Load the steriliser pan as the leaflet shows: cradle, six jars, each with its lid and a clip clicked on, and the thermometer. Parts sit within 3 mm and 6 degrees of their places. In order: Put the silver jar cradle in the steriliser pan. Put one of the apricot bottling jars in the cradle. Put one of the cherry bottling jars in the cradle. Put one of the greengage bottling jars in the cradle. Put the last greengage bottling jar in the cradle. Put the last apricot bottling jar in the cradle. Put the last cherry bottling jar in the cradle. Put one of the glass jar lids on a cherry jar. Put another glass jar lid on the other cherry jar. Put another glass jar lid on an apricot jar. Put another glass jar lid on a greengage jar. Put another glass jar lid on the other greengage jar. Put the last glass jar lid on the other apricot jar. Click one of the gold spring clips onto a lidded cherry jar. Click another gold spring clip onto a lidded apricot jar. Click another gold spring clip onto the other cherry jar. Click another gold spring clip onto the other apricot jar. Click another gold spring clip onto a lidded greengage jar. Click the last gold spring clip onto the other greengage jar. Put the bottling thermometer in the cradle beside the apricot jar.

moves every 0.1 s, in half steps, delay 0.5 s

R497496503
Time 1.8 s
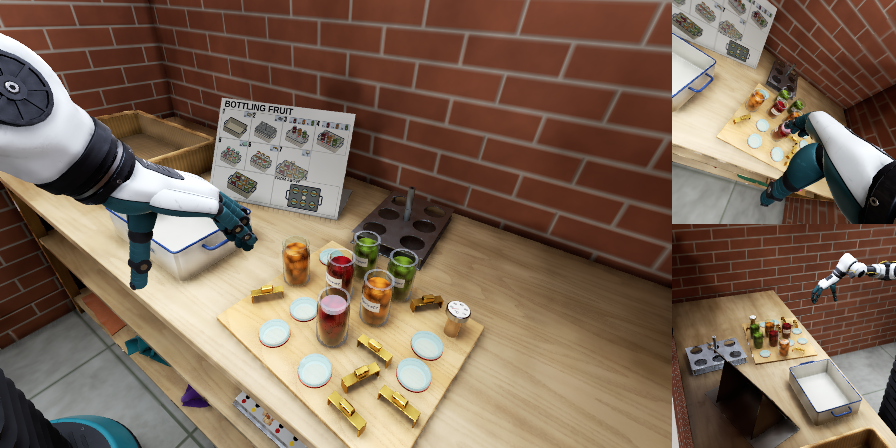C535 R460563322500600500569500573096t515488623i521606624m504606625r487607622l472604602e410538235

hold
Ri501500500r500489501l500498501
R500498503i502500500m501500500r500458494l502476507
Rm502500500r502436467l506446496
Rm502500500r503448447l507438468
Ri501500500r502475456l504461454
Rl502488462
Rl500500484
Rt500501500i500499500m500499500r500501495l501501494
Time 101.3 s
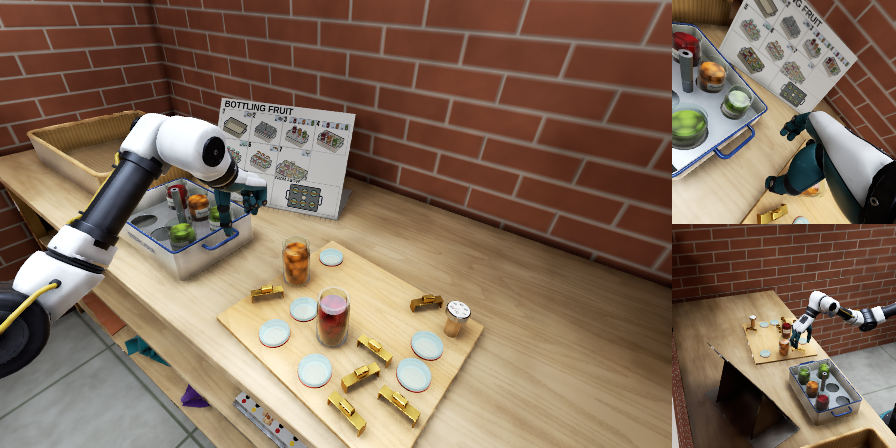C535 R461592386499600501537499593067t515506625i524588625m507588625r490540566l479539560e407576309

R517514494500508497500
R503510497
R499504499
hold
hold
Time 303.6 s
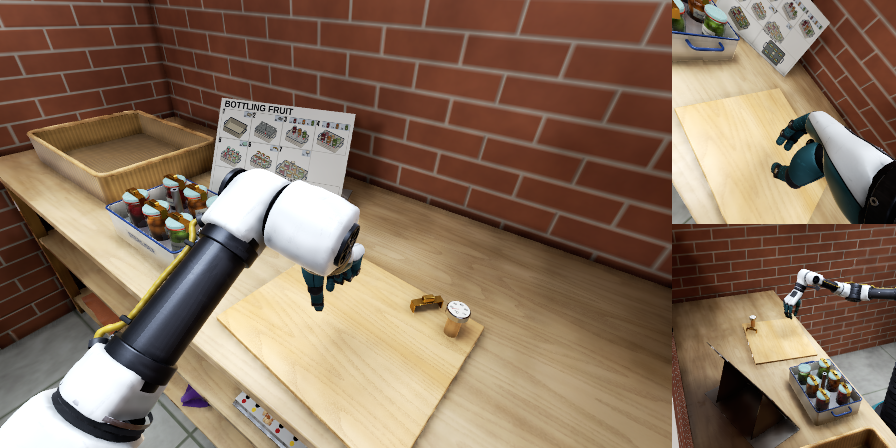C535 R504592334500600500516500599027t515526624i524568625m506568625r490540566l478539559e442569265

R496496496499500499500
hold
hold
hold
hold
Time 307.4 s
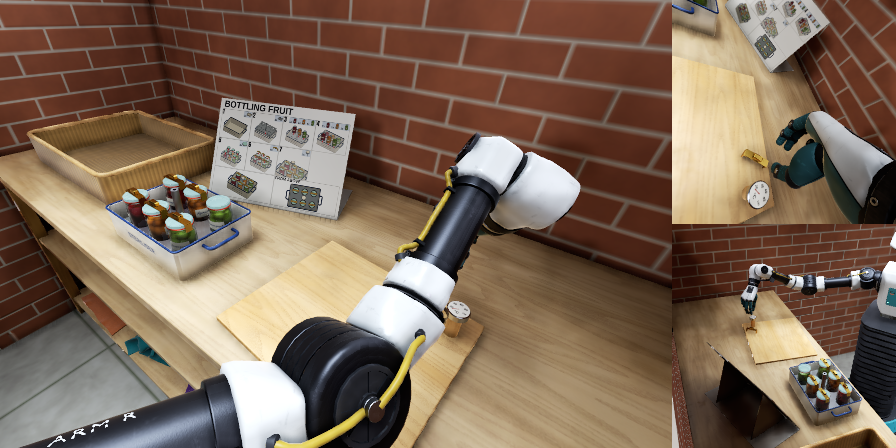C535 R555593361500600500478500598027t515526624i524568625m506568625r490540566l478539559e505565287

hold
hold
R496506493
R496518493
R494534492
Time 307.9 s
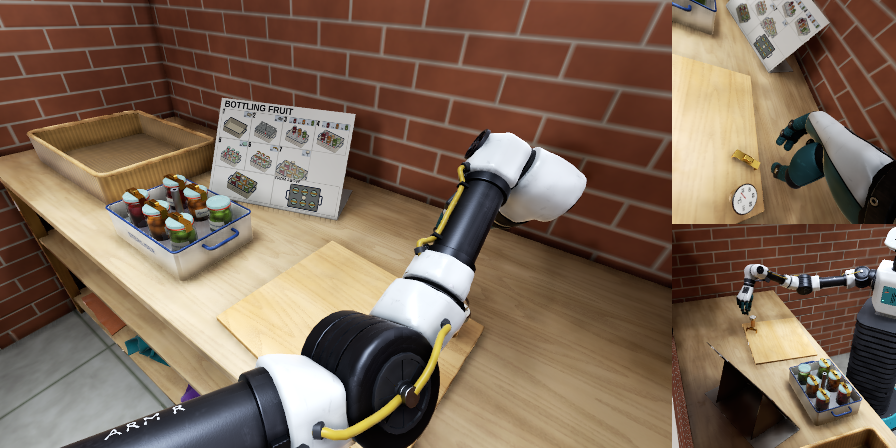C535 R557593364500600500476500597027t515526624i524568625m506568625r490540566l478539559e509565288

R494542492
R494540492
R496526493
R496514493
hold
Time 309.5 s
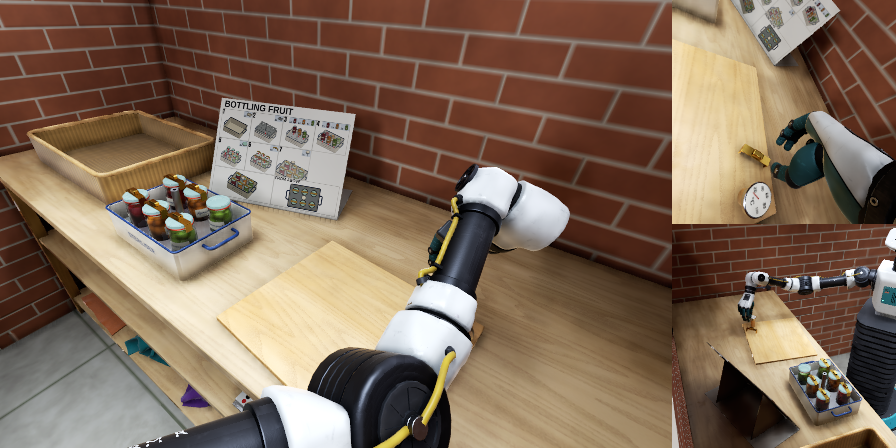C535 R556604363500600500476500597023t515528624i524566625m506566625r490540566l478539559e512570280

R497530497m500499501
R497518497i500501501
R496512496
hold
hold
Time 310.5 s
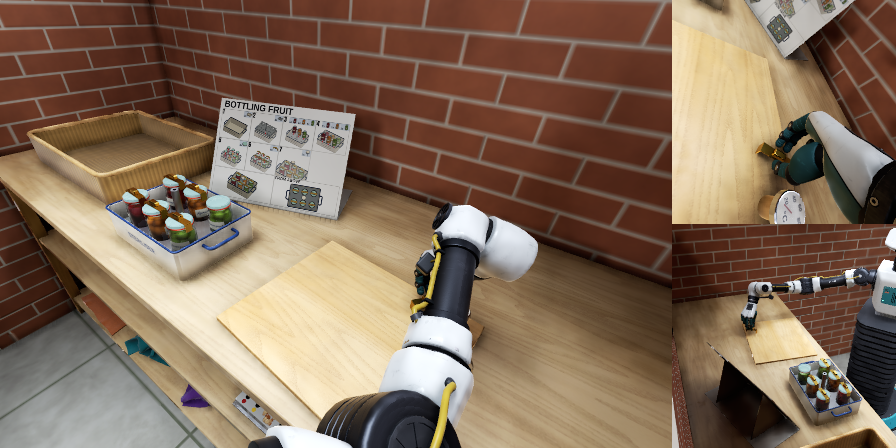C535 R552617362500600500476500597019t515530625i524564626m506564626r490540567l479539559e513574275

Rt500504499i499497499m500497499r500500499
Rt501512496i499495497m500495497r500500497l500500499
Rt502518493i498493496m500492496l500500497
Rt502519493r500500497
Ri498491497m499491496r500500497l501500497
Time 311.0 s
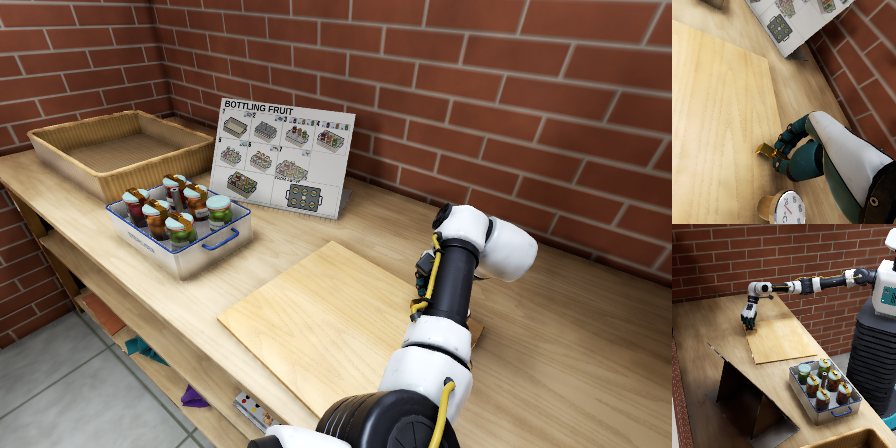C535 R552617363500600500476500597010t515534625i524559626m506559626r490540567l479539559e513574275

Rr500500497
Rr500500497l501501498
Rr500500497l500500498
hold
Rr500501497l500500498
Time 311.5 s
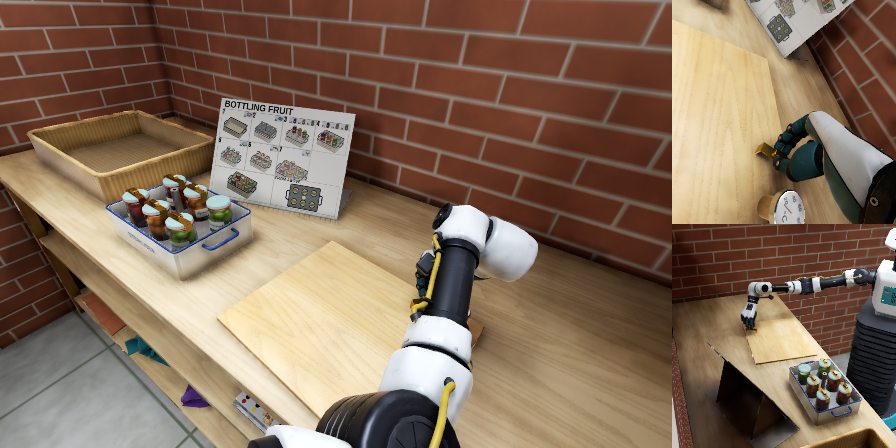C535 R552617363500600500476500597007t515536624i524558625m507558626r490540563l479539557e513574275

hold
hold
R499494496r499501499l500501499
hold
hold
Rr500501499l500501499
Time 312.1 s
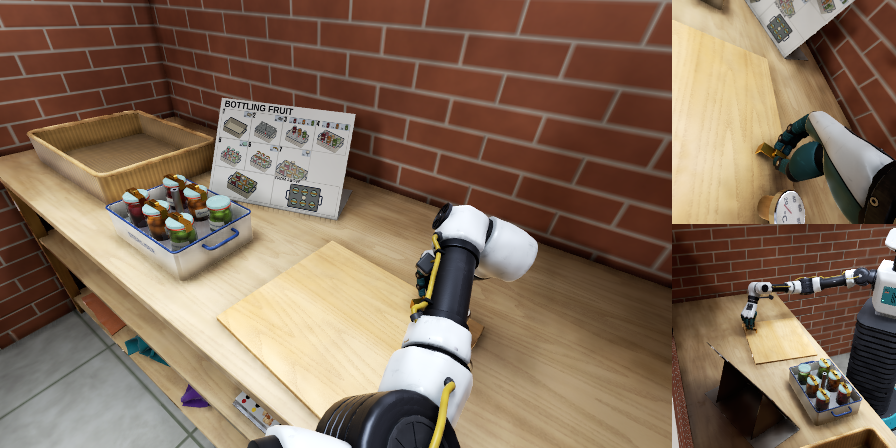C535 R552617363500600500476500597007t515536624i524558626m506558625r491540558l479540553e513574275

hold
R497494497
R494486497500502500500
R489474500
R472458506500506500500
R451444516500510500500
R428438525500514500500
R416434533500516500500
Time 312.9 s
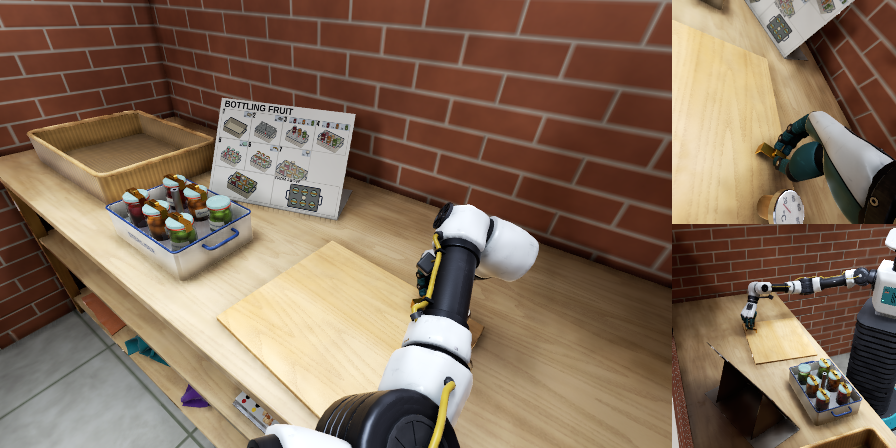C535 R552617363500600500476500597007t515536624i524558626m506558625r490542556l478542551e513574276

R410434536500518500500
R409432537501518501500
R416440533501516501500
R420448531500516500500
R420466531500516500500
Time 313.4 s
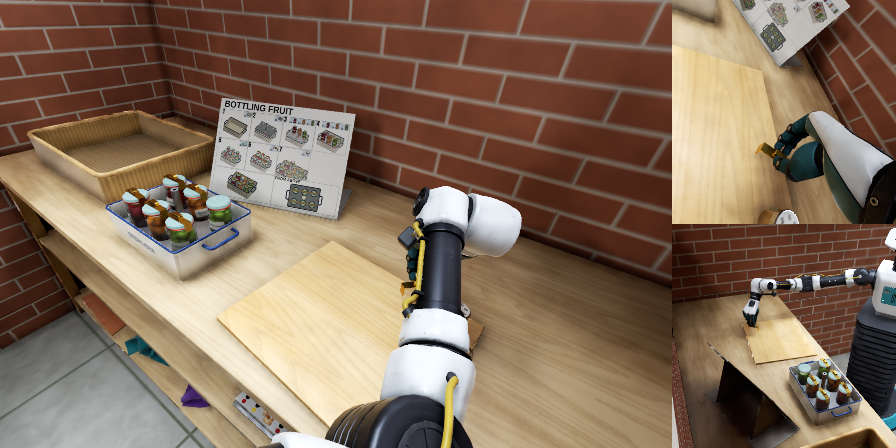C535 R542606367500600500483500599007t515536624i524558626m506558625r490542556l478542551e514572272

R416480536500516500500
R406488540500518500500
R396488544500520500500
R389488546500522500500
R391488545499522499500
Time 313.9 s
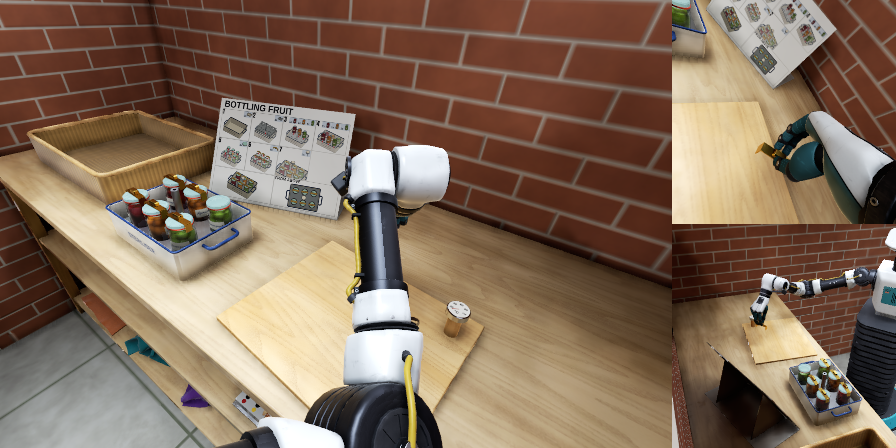C535 R522592376500600500498500600007t515536624i524558626m506558625r490542556l478542551e506581283

R391488545499522499500
R393488544500522497500
R392488546501522499500
R391488545500522500500
R393490544500522500500
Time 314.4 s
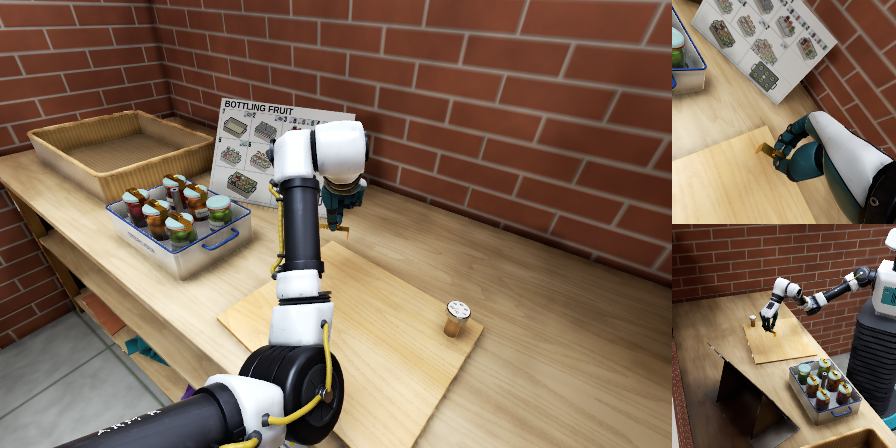C535 R498590387499600500515500599007t515536624i524558626m506558625r490542556l478542551e481592304

R393490544499522499500
R392490546500522497500
R392488546501522499500t500517494r500501500
R398490543501520499500
R405490539500520500500
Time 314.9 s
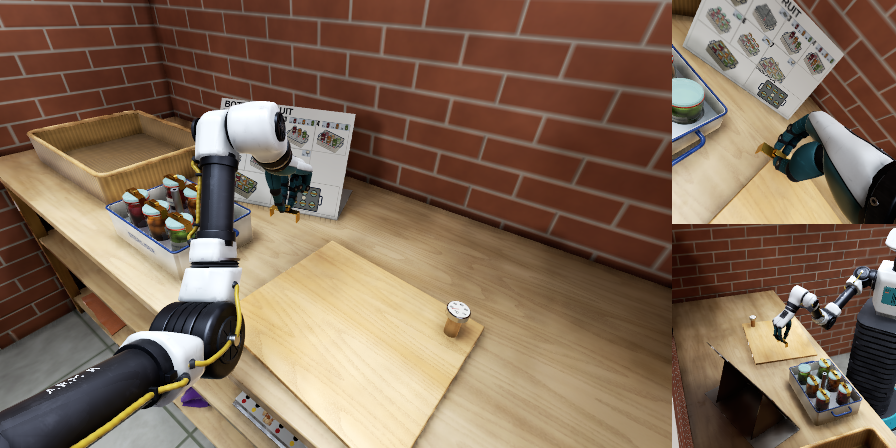C535 R472588399499600500533500594007t515536624i524558626m506558625r490542556l478542551e450591319

R419492533500516500500
R434494525501514499500
R456496516
R472496509501506501500
R487494502501502501500
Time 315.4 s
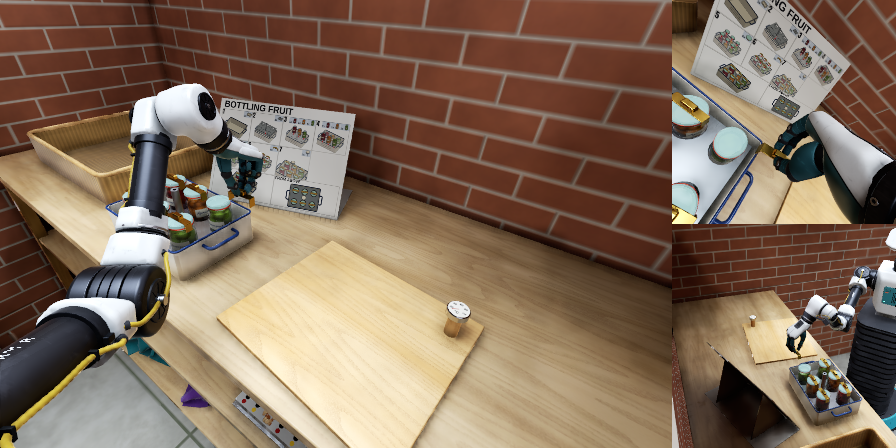C535 R446586411500600500550500587007t515536624i524558625m506558626r490543556l478542551e427581324

hold
hold
hold
hold
hold
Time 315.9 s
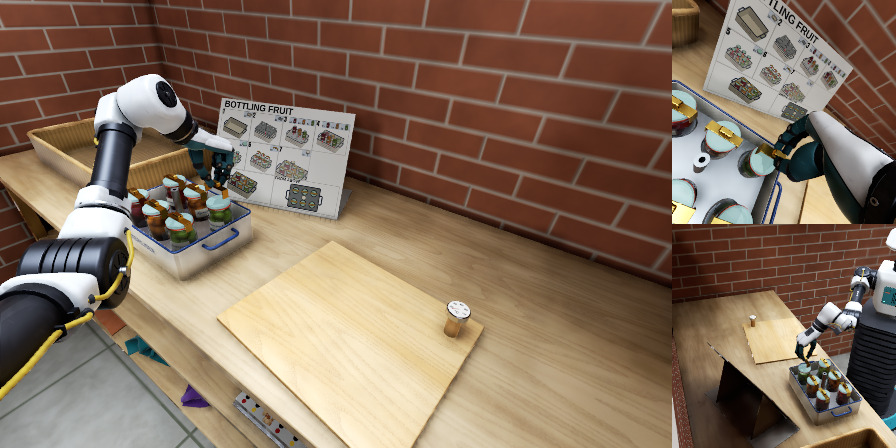C535 R434586416500600500557500582007t515536624i524558625m506558626r490543556l478542551e420574325

R500498500
hold
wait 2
R500504497t502517494
R500512497
R500526497
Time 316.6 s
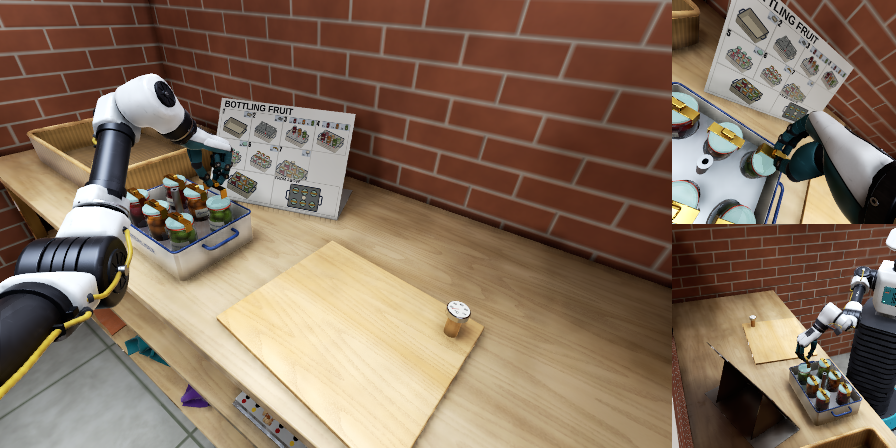C535 R434586417500600500557500582007t515536624i524558625m506558626r490543556l478542551e420574325

R499532499
R499530499
R499522499
R499514496
R499512496
hold
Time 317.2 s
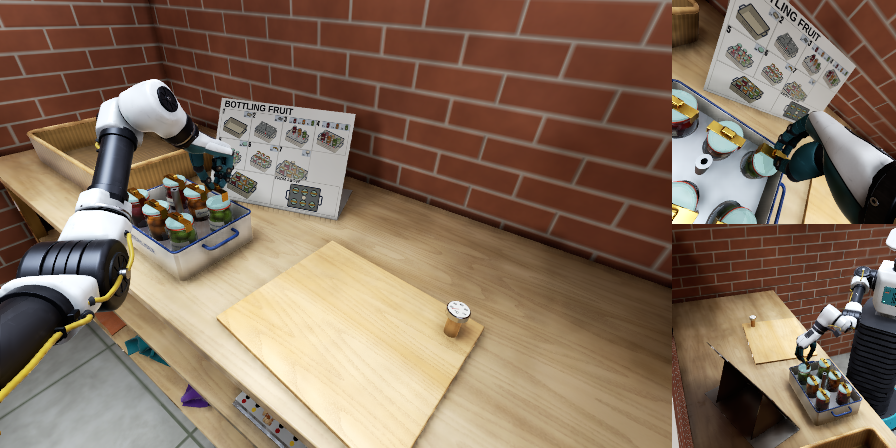C535 R434590417500600500557500582007t515536624i524558625m506558625r490543556l478542551e420577324

hold
hold
R499508499t502521492i498489496m500490495
R499516499t503527488i498486494m499487493
R497522497t504528488m499486493
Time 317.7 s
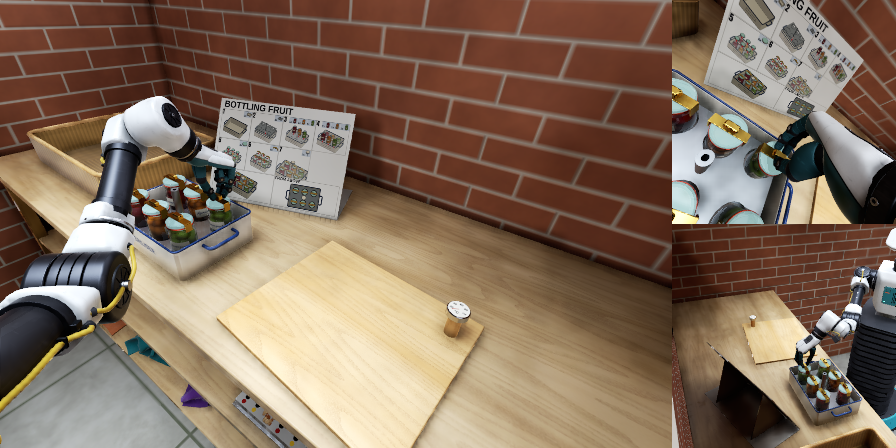C535 R434596417500600500557500582007t515536624i524558625m506558625r490543556l478542551e421580323

R497528497
R497530497m500487494
R497532497i496487495
hold
hold
R499520499
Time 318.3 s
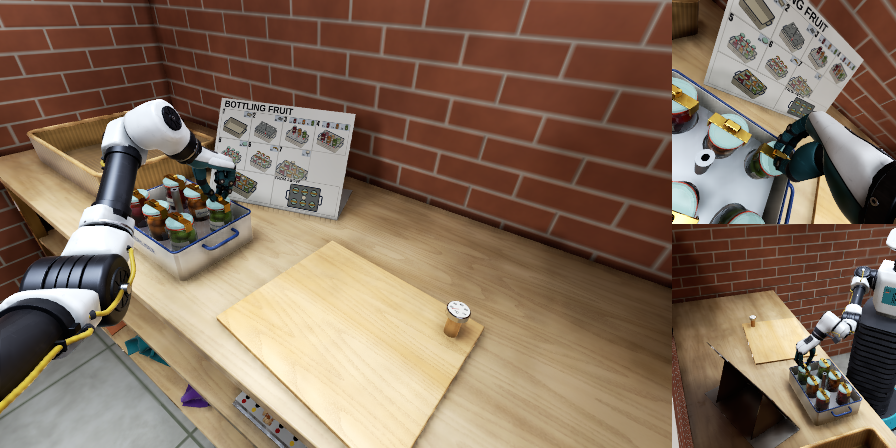C535 R434596417500600502557499582006t515536624i525557625m506557625r490543556l478542551e421580323

R499510499
R499502499
R497492497
R497486497
R496480496
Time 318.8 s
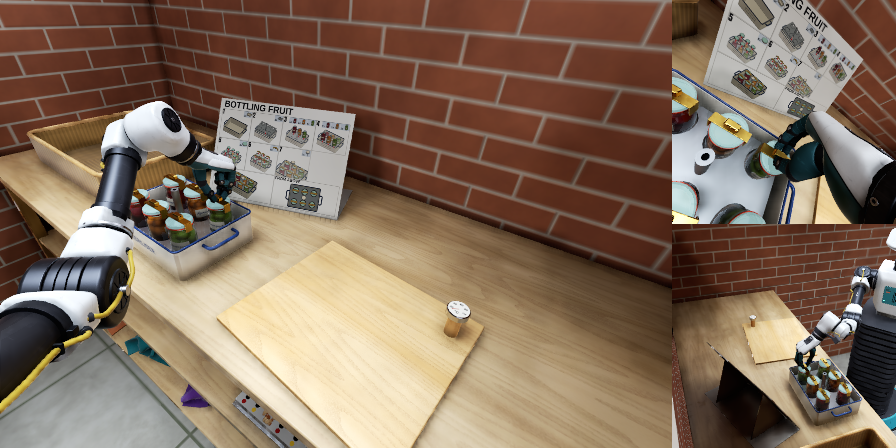C535 R434596417500600502558498582006t515536624i523557625m507557625r490543556l478542551e421580323

R499480496
hold
R499488496
hold
hold
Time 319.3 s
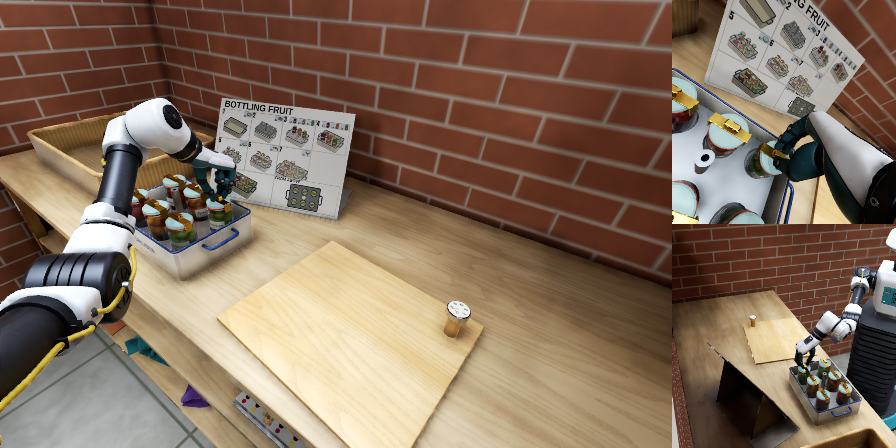C535 R434596417500600500557500582006t515536624i523557625m508557625r490543556l478542551e421579323

hold
R499500496
R499504496
R497506497
R497502497t502521492i498489496m498490495
Rt501507498i499496499m499496499
Rt500499500i500501500m500501500
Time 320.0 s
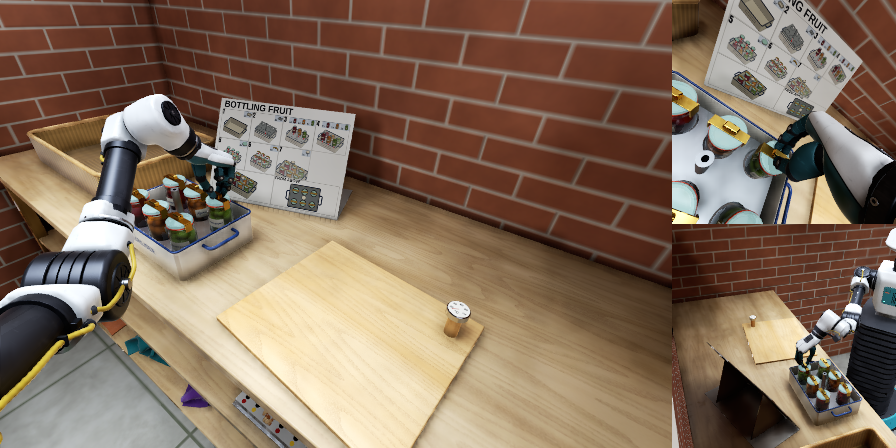C535 R434594417500600500557500582006t516536624i523557625m508557625r490543556l478542551e420579323

Rt500497500i500503500m501503500
Rt500495500i500505500m501505500
Rt500495500i500505500m500506500r500499502l500498504
Rt500497500i500503500m499504500r500498506l500499503
Rm499501500r500499504l501498506
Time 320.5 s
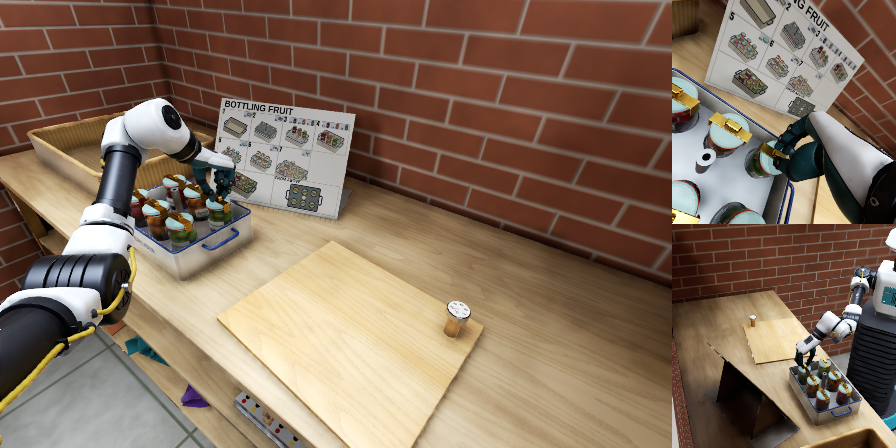C535 R434596417500600500557500582008t515535625i523558626m507558626r490543556l478542551e420580323

Rt500501500
Rr500500502l500500503
Rl500500502
Rr500500502l500500502
Rr500500502
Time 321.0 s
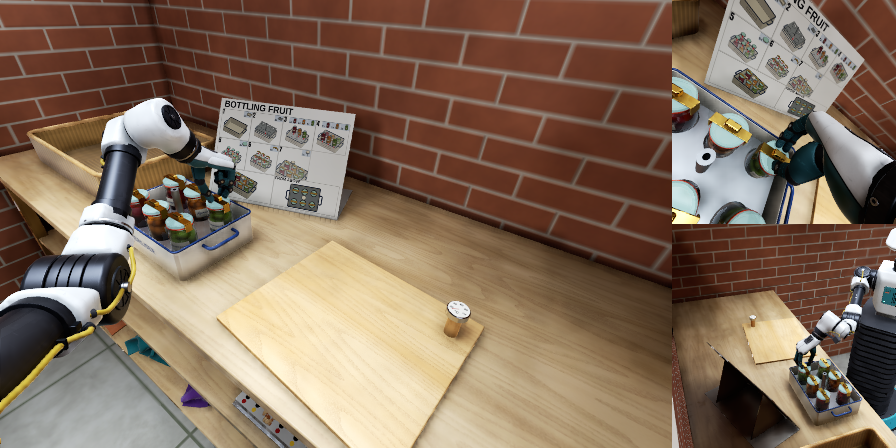C535 R434596417500600500557500582019t515530625i523564626m507564626r490541560l478540554e420580323

Rr500500502
R501492499500498500500t500498500i500501500m499501500r500500502
R506484497
R525478494500494500500t500489500i500511500m500511500r500499501
R552480489500490500500t500482500i500518500m500518500r500499501
R582488484500484500500
R604492481500480500500
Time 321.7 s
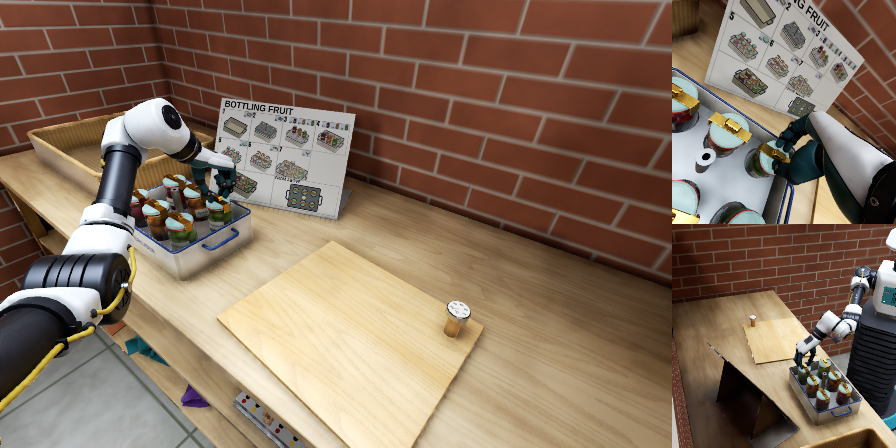C535 R434596417500600500557500582018t515530625i523564626m507564626r490541564l478539559e421580323

R614496477500476500500
R615498472500476500500
R614500468500476500500
R612500464500476500500
R614500460500476500500
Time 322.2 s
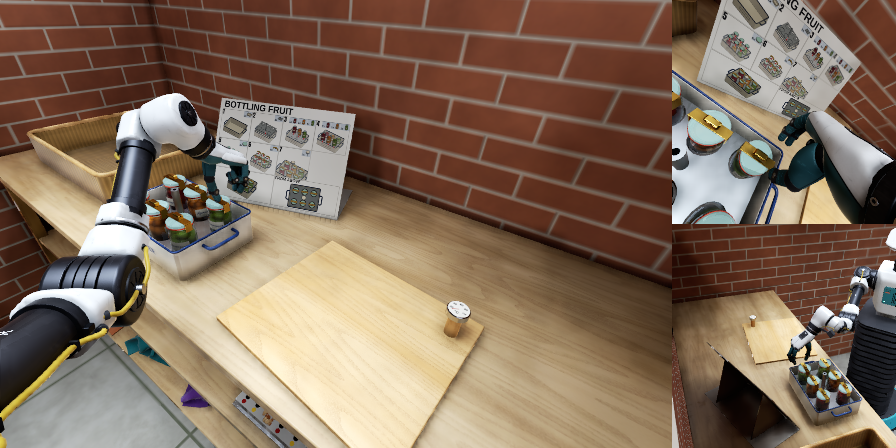C535 R446593415500600500550500587053t515513625i523581626m506581626r490540566l478539559e431583323

R611498460500476500500
R611498457500476500500
R609500453500476500500
R606500447500476500500
R604498444500474500500
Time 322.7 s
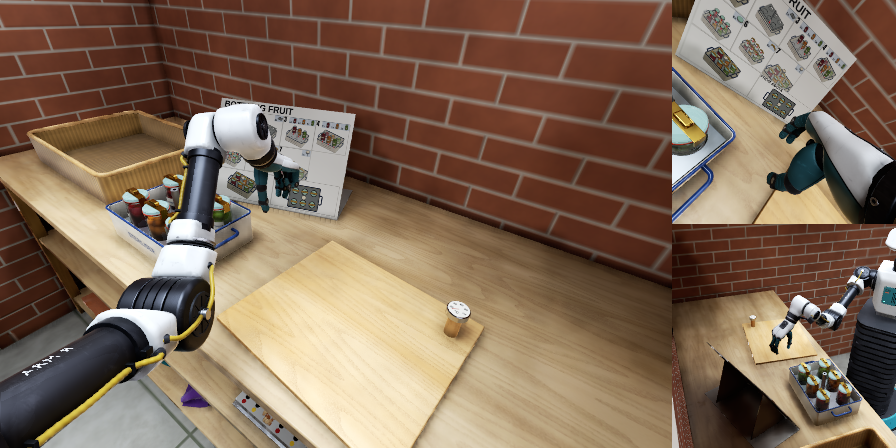C535 R475594408500600500531500595056t515511625i523582626m506582626r490540566l478539559e456589319

R602500440500474500500
R604500439501476501500
R599500434501476501500
R595498430500476500500
R593498426500476500500
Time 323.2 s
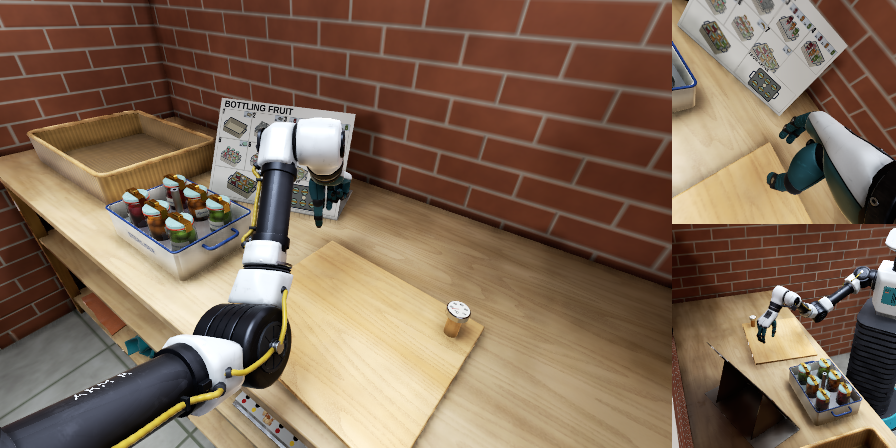C535 R502594396500600499511500599056t515511625i523582626m506582626r490540566l478539559e482588307

R592498425501476501500
R592500422501476501500
R586500419500476500500
R582500415500476500500
R578500414500476500500
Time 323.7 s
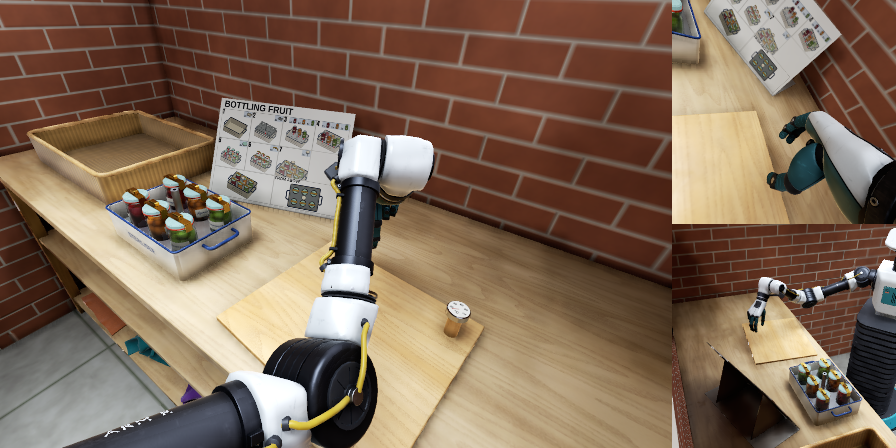C535 R527595381500600499489501599056t515511625i523582626m506582626r490540566l478539559e505579288

R571502418500480500500
R558504431500482500500
R541508448500486500500
R521516467
R507518481499496499500
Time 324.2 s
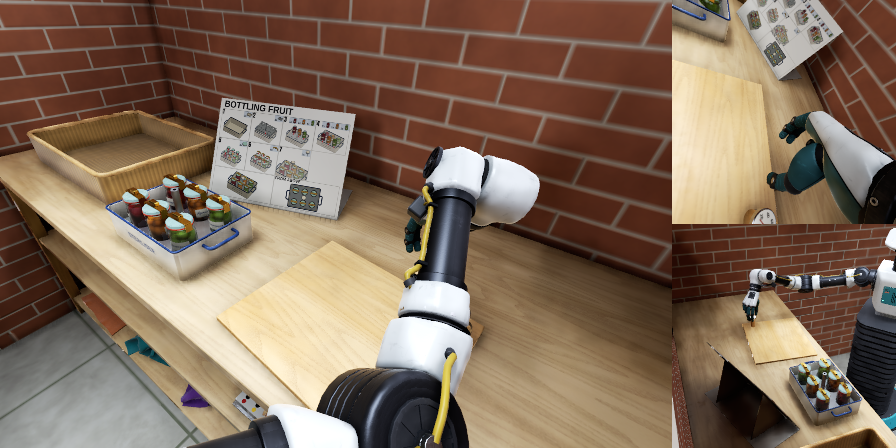C535 R547596364500600500471500596056t515511625i523582626m506582626r490540566l478539559e514568277

R501512487
hold
R494498494500500500500
hold
hold
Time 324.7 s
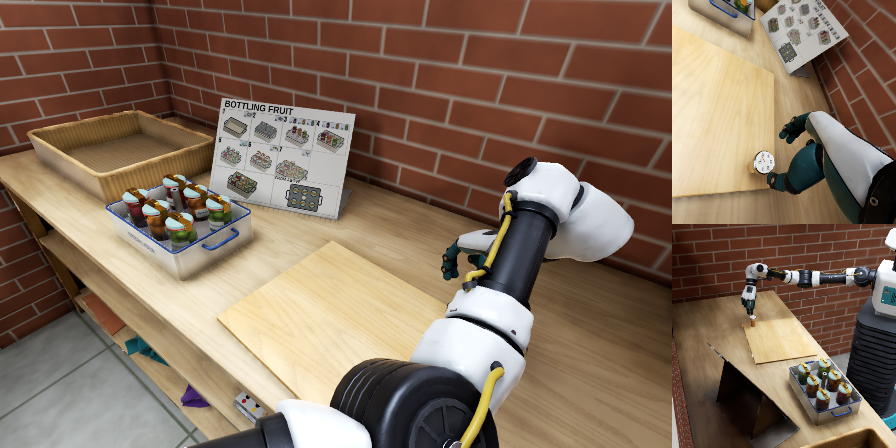C535 R561599349500600500458500591056t515511625i523582626m506582626r490540566l478539559e516563275

hold
R496496496
R496498496t500501500m500499500
R493504493t500506499i500498499m500497499
R490512493t500503500i500497500
R491524492t500506500m500497500
R490534493t500499500m500499500
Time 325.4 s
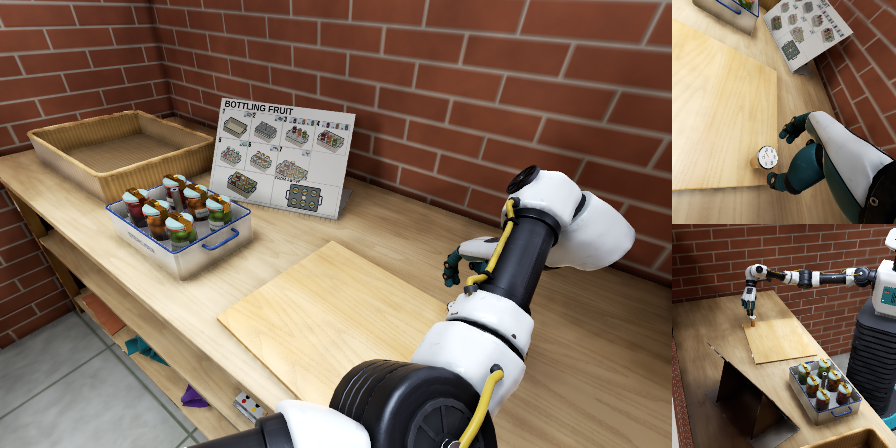C535 R562601348500600500457500590056t515511625i523582626m506582626r490540566l478539559e515563276

R491532495
R494524494m500501500
R496516496t500499500
R494512494
hold
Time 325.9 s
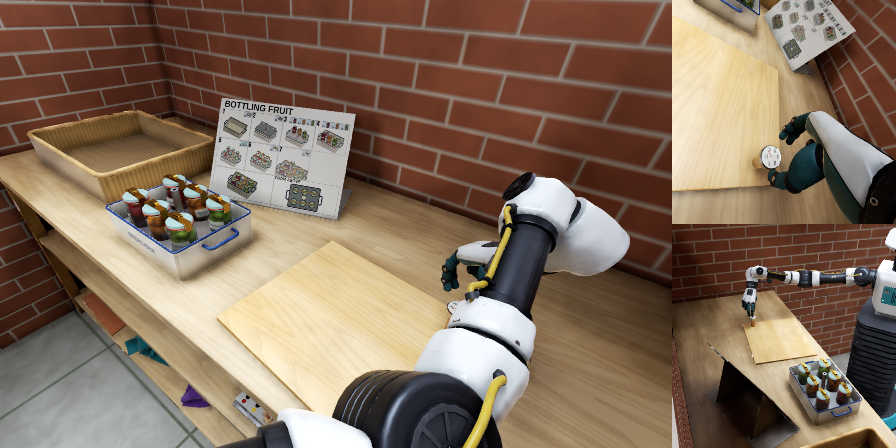C535 R561605348500600500457500590048t515516624i523579626m506579625r490540566l478539559e516564273

hold
hold
R496496496t500505500i500495500m500495500
hold
Rt500505500i500495500m500495500
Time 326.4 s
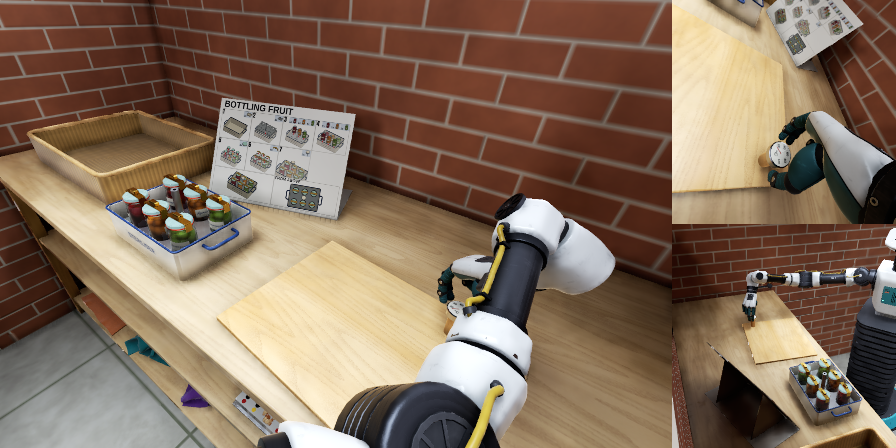C535 R561611348500600500457500590050t515514624i523579626m506579625r490540566l478539559e516565272

Rt500504500i500494500m500495500
Rt500504500i500494500m500495500
Rt500504500i500497500m500495500
Rt500499500i500500499m500495500
Rt500504499i500496499m500499499
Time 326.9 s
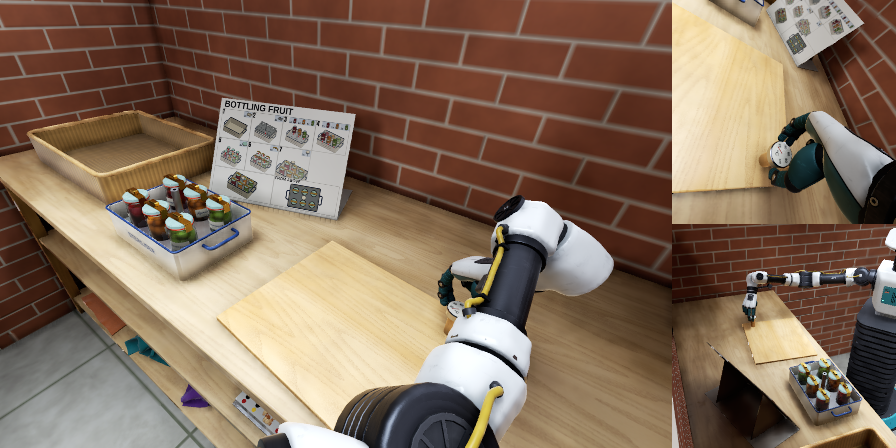C535 R561611348500600500457500590041t515518624i523574626m506575625r490540566l478539559e516565272

Rt501510499i500493499m500497499r500500498l500500499
Rt501514498i499492499m500496498r500500497l501500497
hold
Rt501514497i499491498m500494498r500500497
Rr500500497l501500498
Rt501514497l500500498
